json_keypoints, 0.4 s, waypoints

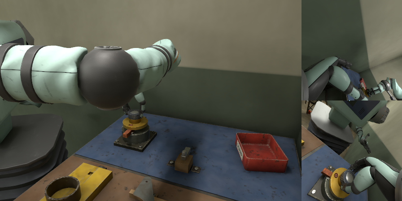R 421 -30 98, 0 -1 -100, -70 72 0, 36, tips 15 15 105, 21 64 105, 5 64 105. L 220 211 104, 55 -78 31, -83 -49 25, 81, tips 13 10 103, 18 -89 104, 3 -90 105. Camera 362 -676 394, 16 92 -37, 98 -18 -3
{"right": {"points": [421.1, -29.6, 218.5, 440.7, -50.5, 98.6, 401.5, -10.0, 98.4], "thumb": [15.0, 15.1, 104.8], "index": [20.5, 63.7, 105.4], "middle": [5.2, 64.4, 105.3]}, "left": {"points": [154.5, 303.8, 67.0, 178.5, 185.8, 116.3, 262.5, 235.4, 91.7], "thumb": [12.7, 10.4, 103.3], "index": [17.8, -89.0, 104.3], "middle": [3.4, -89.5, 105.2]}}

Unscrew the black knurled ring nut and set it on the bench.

{"right": {"points": [423.2, -30.1, 218.5, 422.7, -63.3, 98.6, 423.5, 2.2, 98.4], "thumb": [14.2, 8.6, 104.7], "index": [20.6, 69.1, 105.3], "middle": [5.2, 70.1, 105.2]}, "left": {"points": [154.7, 303.1, 66.9, 178.8, 185.1, 116.2, 262.7, 234.8, 91.6], "thumb": [12.7, 10.2, 103.3], "middle": [3.4, -89.4, 105.3]}}
